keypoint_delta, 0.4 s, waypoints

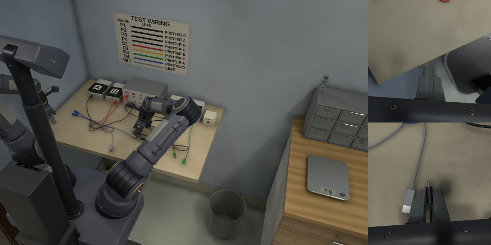R -216 1101 1167, -41 91 12, 28 0 96, 10. L -591 981 1100, 15 98 14, 67 0 -74, 0. Base. Camera 1116, 2 66 75, 100 -3 0

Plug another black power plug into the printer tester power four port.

R500484503503500508497500489 L500500500 B500500500
